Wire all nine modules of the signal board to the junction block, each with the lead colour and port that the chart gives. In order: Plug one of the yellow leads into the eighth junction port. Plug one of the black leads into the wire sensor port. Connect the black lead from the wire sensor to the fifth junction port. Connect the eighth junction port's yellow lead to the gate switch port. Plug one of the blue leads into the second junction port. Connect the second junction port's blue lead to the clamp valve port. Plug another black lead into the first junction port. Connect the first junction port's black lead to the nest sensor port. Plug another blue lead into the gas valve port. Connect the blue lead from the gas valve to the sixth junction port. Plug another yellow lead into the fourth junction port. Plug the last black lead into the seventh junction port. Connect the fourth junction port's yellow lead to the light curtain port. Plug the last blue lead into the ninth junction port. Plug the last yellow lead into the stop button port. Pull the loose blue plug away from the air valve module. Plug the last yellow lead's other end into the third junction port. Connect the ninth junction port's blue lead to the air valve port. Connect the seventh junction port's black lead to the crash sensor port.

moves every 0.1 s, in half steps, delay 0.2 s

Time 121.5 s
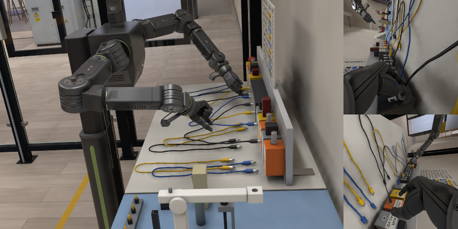C522 R517635557564576495511497599019t513517605i513562606m505537562r492534555l482532550e415591541 L565661699564576491511503599000t512465605i514454606m506463556r491465550l482466545e504583772

L496500502t501495498i501505498m500500501r500500501l500500501e493518509
L492500503t501506500i500495500m500501503r500500502l501501502e494506505
Re502494500 L488496503t500516500i499487500m500500505l500501502
L482490504t501518500i499485500r500500502
Re504484500 L478474519500498500500t500514500i499487500m500500503r500500502l500500501e482474516
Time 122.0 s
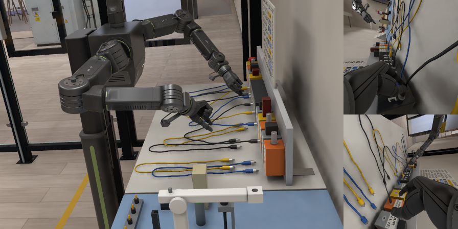C522 R517635557564576495512497599019t513517605i513562606m505537562r492534555l482532550e415592541 L564661699564576490511503599000t512466604i514453605m506463558r491466552l482466547e503583772

L474464541500492500500i499494500l500500501e467460528
L480462577500482500500t500502500i500498500r500500502l500500501e452458540
L494474607500474500500l500500501e441470547
L505488630498468500500l500500501
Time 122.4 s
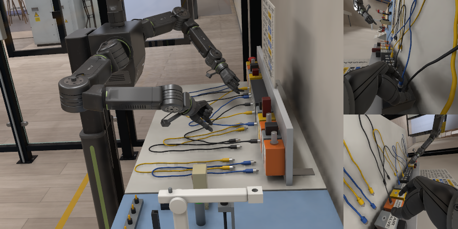C522 R517635557564576495511497599019t513517605i513562606m505537562r492534555l482532550e415591541 L561657703564576492509503600019t513482604i512438605m506464562r491466554l482467548e501580775

L510498642500466500500e431500548
L512502646500464502500e427510548
L512500646500464500500l501500501e428516542
L514510641500464500500e438522535
